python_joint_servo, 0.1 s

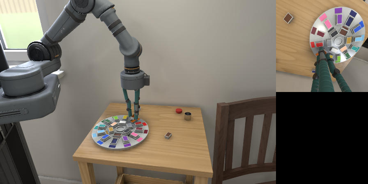R joints -64 89 42 105 -11 38 17, 467 -15 56, -1 0 -100, -77 -63 1, 23. Torso joints 760. Base. Camera 307 -753 500, 22 89 -41, 97 -26 -4
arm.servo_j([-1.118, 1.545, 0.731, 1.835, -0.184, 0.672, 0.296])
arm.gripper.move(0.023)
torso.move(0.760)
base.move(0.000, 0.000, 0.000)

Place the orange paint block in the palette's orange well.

arm.servo_j([-1.145, 1.562, 0.747, 1.851, -0.158, 0.634, 0.398])
arm.gripper.move(0.020)
